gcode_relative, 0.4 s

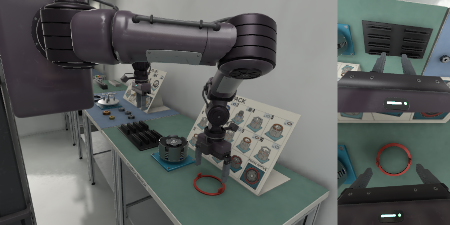R 474 -206 63, 0 0 -100, 6 -100 0, 110. L 441 260 162, 0 0 -100, -1 100 0, 38. Base. Camera -11 -661 495, 52 78 -33, 84 -54 3

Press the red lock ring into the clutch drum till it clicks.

T1 G91 G1 X0.8 Y-0.1 Z-32.9 A0.0 B0.1 C0.6 S110.0
